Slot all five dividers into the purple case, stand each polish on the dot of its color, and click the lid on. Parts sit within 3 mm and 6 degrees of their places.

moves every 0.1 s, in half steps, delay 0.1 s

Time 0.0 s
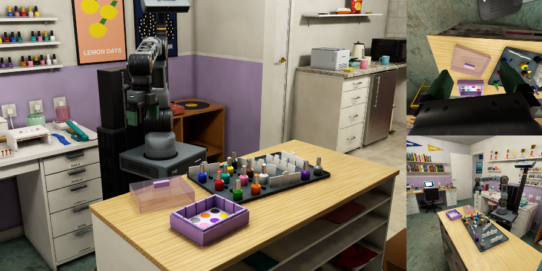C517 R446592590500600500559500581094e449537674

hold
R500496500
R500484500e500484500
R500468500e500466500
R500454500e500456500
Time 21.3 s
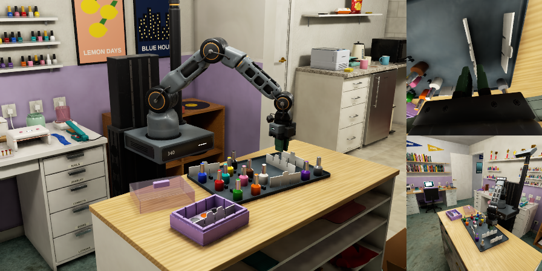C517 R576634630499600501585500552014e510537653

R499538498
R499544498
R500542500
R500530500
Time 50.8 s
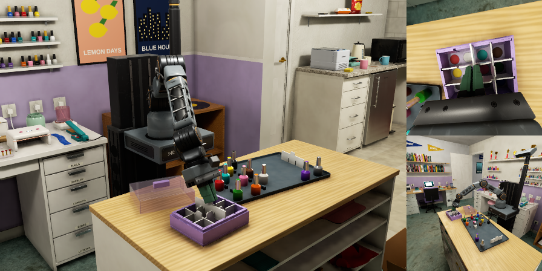C517 R504634518535586464427501432002e470549607

R500510500
R498510501
R498512501
R500512500
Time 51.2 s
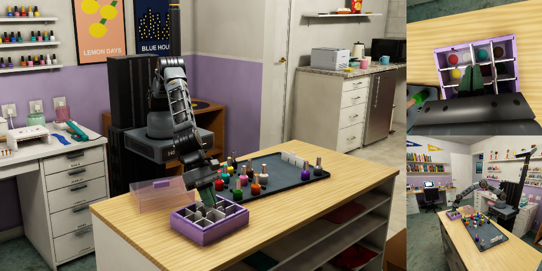C517 R504636518535586464427501431002e470550607

R500512500
R500510500
R500512500
R500510500
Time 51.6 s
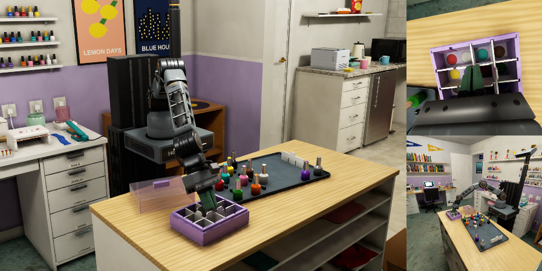C517 R504639518535586464427501431002e470552606

hold
hold
R500504500500500500512
hold
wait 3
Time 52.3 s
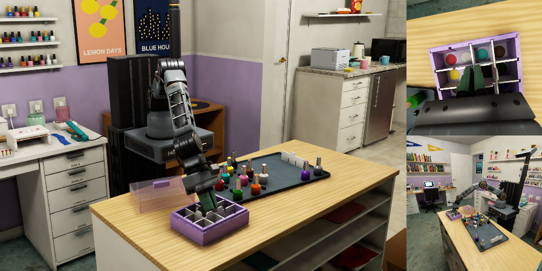C517 R504639518535587464427501432010e470552606

R500500500
hold
hold
R500488500
R500472500
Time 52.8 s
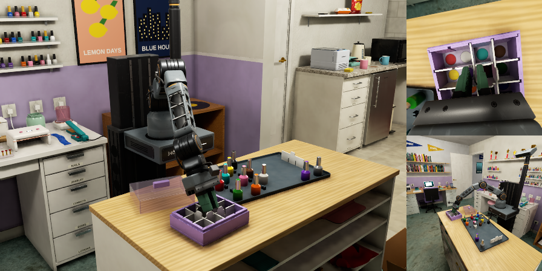C517 R504640518535587464427501432014e470552606

R501452502
R505444504500498500500
R515458517500488500500
R526482535500476500500
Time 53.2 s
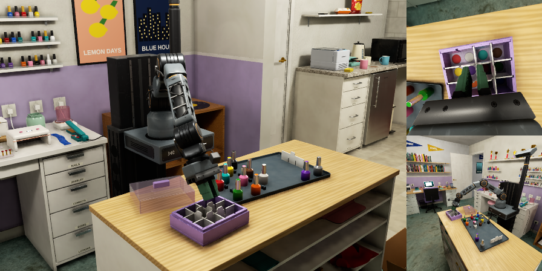C517 R505629518536586464428501430014e470548608

R546496563501458502500
R561500586501444502500
R572500601501436502500
R574500607501432502500
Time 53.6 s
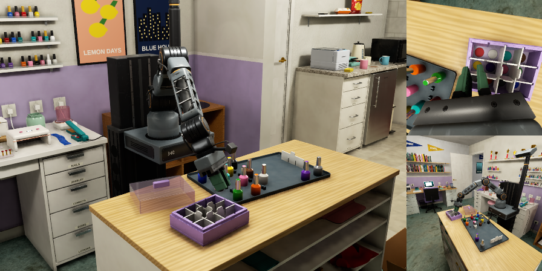C517 R516628534545587478456500410014e472542613

R576500610501428502500
R574500610501428502500
R574500610501428502500
R572500608500430503500
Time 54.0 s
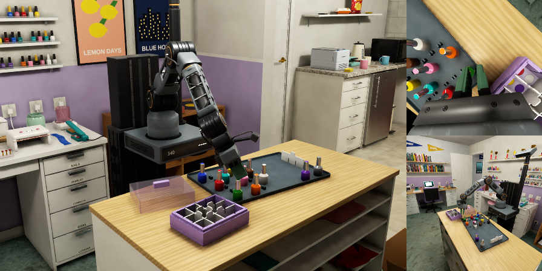C517 R532628557548588503507500400014e478538618

R571502609500430503500
R571502609501430502500
R570500608501430502500
R570500608500428503500
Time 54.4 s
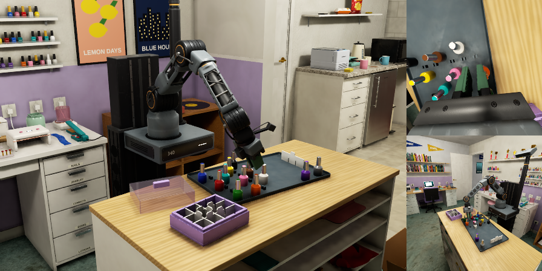C517 R547628580539588526556500417014e487537624

R568502606498428501500
R570502605498430501500
R569500603498430501500
R567500604500430500500
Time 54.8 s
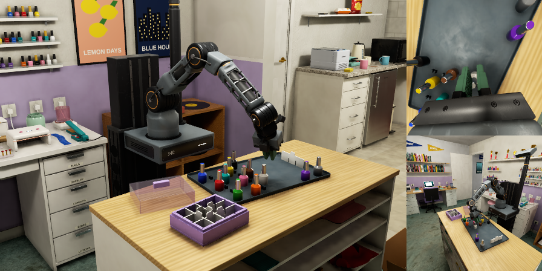C517 R562629603519589540590500457014e498540631

R566500603500430500500
R565500601498432501500
R568500602497432500500
R566502600499432498500
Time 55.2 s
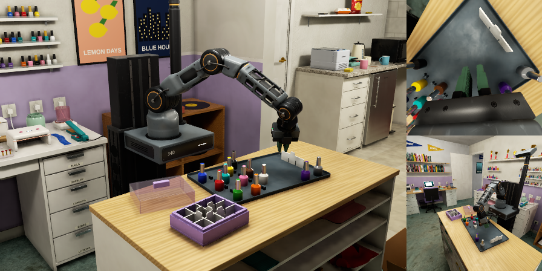C517 R577629625496590543600500509014e511546639

R560506588500440500500
R548510572500450500500
R530512545499468498500
R517510523499484498500
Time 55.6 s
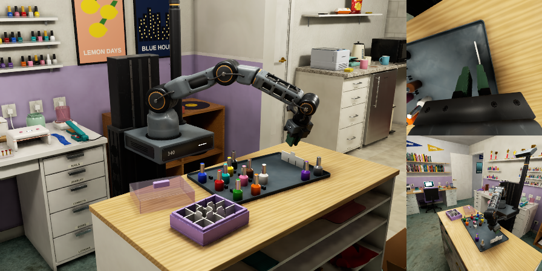C517 R589630643479590537587500549014e523558649

R506504508502494499500
hold
hold
R499508498
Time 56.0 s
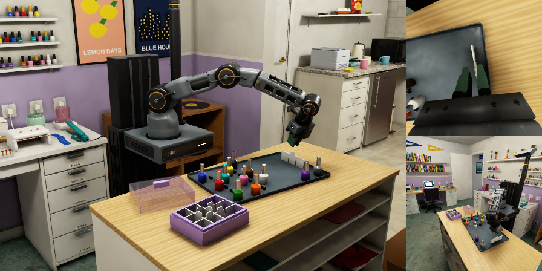C517 R590631645477590536585500553014e524562651

R497518500
R498532501
R500540500
R500534500
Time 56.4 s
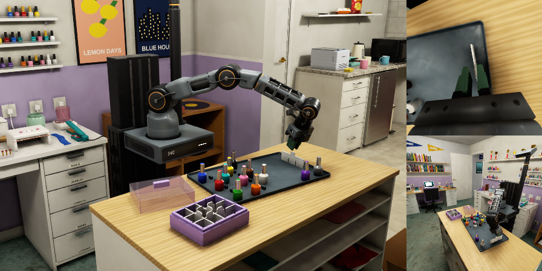C517 R590636645478590537585500553014e525563651

R500522500
R500510500
hold
hold
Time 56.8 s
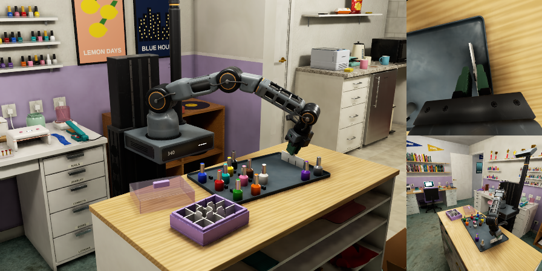C517 R590640645478590537585500553014e526566650

R499500498500500500486
hold
R500500500
hold
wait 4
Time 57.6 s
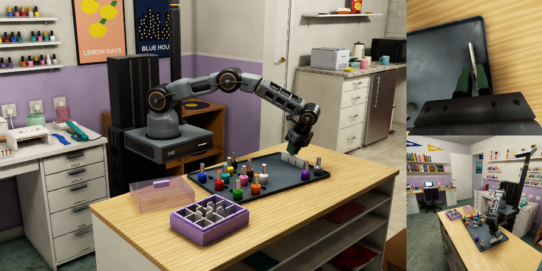C517 R590640645478590537585500553009e526566650

hold
hold
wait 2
R500488500
R498472501
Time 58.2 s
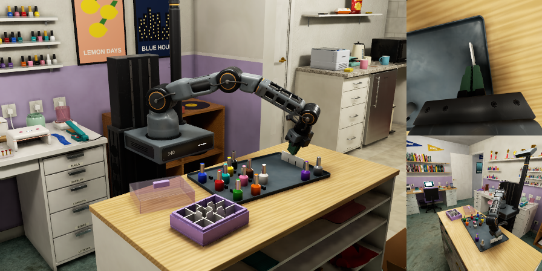C517 R590640645478590537585500553002e526566650

R497442500
R496418495500502500500
R489412481500514500500
R475426463501528502500
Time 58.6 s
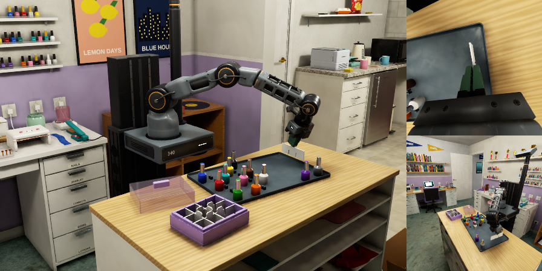C517 R590629644478590537585500552002e524559651

R458452434501546502500
R445480412500562500500
R436496400500572500500
R434498397500576500500
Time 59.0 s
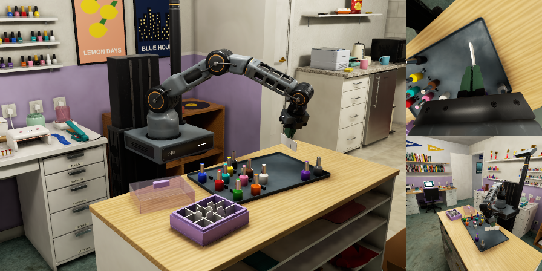C517 R581618631491590542598500522002e514546645

R434500394500576500500
R433500393498576501500
R433500393498576501500
R433500393498576501500
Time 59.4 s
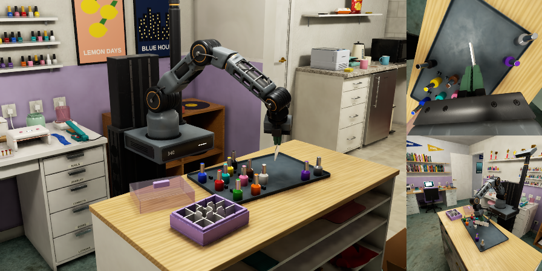C517 R567618609515590540594500465002e500537636

R432500391500574500500
R432500391500574500500
R432502391498576501500
R431500390498576501500
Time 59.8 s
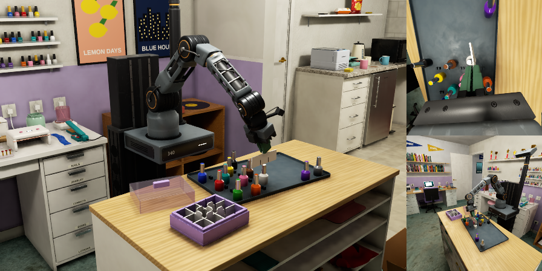C517 R552618585535590526559501420002e489533630

R430500388498576501500
R428502389498576501500
R429502391498576501500
R428500389498576501500
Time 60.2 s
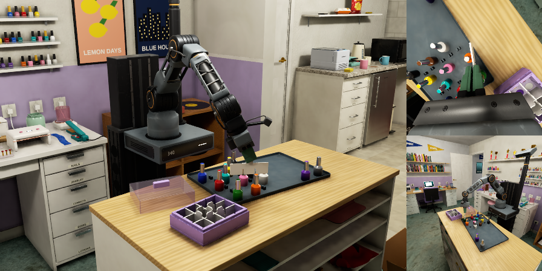C517 R536618561542591503506501400002e480533625

R428502389498576501500
R429506391500574500500
R436518403500566500500
R445530419498556501500
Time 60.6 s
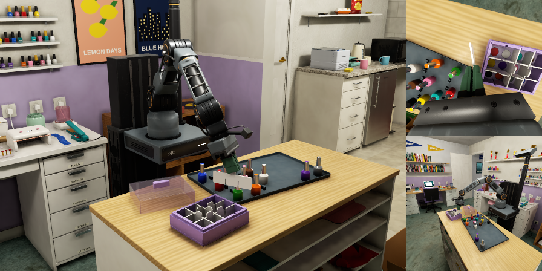C517 R520619537537591480451501413002e475537618

R465530446498538501500
R483522473498518501500
R494512492498506501500
hold
